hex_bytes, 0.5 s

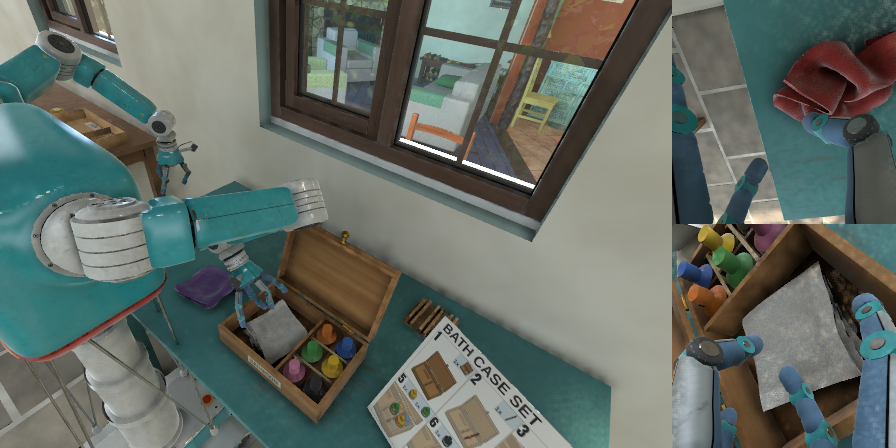R -120 720 554, 55 73 -41, -58 69 44, 22, tips 0 -31 123, 73 0 123, 0 4 121, -73 0 123. L -518 657 1030, -1 100 0, 100 1 -2, 45, tips 0 29 123, 95 0 110, 0 -29 123, -96 0 108. Base. Camera 811, 6 61 79, 100 -10 0

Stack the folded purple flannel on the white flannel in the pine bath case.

80A7E259D4887FB80DD59800800800800800800800800800800800800800800800800800800A4E800800800800800800800800800800800800800800800
